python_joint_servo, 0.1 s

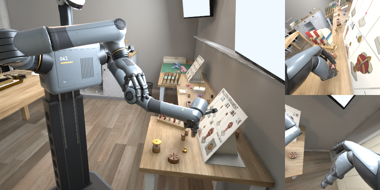R joints 96 47 -66 104 -111 89 -103, 504 38 383, 0 0 -100, 100 0 0, 96, tips 17 -13 122, 29 106 123, 6 107 125, -18 107 121. L joints 41 4 26 51 -39 -110 137, 554 434 77, 11 10 -99, 87 -49 5, 5, tips 16 -31 123, 25 -61 125, 6 -45 64, -14 -42 57. Torso joints 686. Base. Camera 1040 -440 632, -67 66 -34, 69 72 2
right.servo_j([1.668, 0.812, -1.159, 1.808, -1.933, 1.557, -1.804])
right.gripper.move(0.096)
right.move_thumb(0.017, -0.013, 0.122)
right.move_index(0.029, 0.106, 0.123)
right.move_middle(0.006, 0.107, 0.125)
right.move_ring(-0.018, 0.107, 0.121)
left.servo_j([0.718, 0.077, 0.457, 0.890, -0.672, -1.925, 2.385])
left.gripper.move(0.005)
left.move_thumb(0.016, -0.031, 0.123)
left.move_index(0.025, -0.061, 0.125)
left.move_middle(0.006, -0.045, 0.064)
left.move_ring(-0.014, -0.042, 0.057)
torso.move(0.686)
base.move(0.000, 0.000, 0.000)

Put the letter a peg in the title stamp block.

right.servo_j([1.668, 0.813, -1.159, 1.808, -1.933, 1.557, -1.804])
left.servo_j([0.679, 0.137, 0.431, 0.988, -0.674, -1.901, 2.180])
left.gripper.move(0.000)
left.move_thumb(0.019, -0.043, 0.120)
left.move_index(0.024, -0.049, 0.121)
left.move_ring(-0.013, -0.042, 0.056)
